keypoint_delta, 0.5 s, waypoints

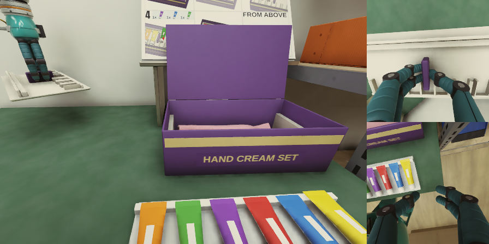R 276 65 79, 0 100 1, 100 0 -8, 32, tips 0 -25 146, 12 24 147, -12 24 147. L -435 63 472, -1 100 -2, -69 0 73, 6, tips 0 9 144, 12 -15 146, -12 -13 147. Base. Head 23 25. Camera 214, 0 42 91, 100 0 0

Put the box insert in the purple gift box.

R500500500495501501504501500t500500500i500500500m500500500 L535499485515501502483501500t500478487i500518493m500523489 B500500500 E501500
